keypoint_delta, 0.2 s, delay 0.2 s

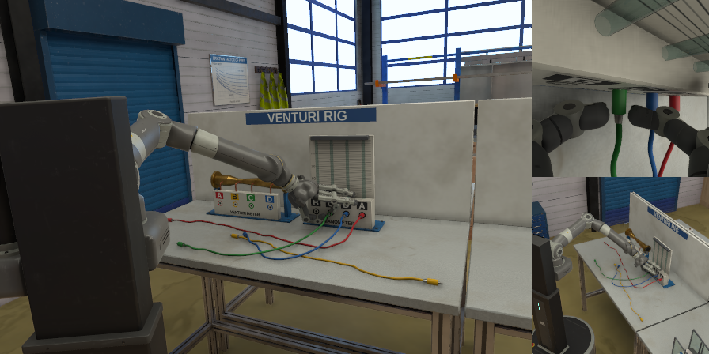R 199 425 1360, 72 68 15, 68 -64 -36, 18, tips 0 -23 158, 30 100 174, 0 18 159, -30 109 169. Base. Camera 479, -1 20 98, 100 6 0

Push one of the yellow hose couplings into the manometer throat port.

R496496499493506504506494497t500497500i500524484m500506501r500511492
